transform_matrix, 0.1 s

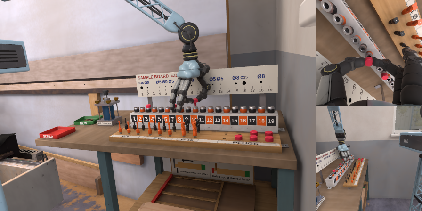R 556 -556 116, 2 -3 -100, -57 82 -3, 16, tips 0 -22 157, 30 99 175, 0 17 159, -30 94 176. Base. Camera -398 -556 311, 97 16 -20, 14 -98 -10
matrix: -0.823 -0.568 0.017 0.556 -0.568 0.822 -0.026 -0.556 0.001 -0.031 -1.000 0.116; gripper: 0.016; thumb: 0.000 -0.022 0.157; index: 0.030 0.099 0.175; middle: 0.000 0.017 0.159; ring: -0.030 0.094 0.176
base: 0.000 0.000 0.000

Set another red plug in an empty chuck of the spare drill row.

matrix: -0.823 -0.568 0.017 0.558 -0.569 0.822 -0.026 -0.556 0.000 -0.031 -1.000 0.110; gripper: 0.002; thumb: 0.000 -0.008 0.150; index: 0.030 0.098 0.175; middle: 0.000 -0.008 0.145
base: 0.000 0.000 -0.001
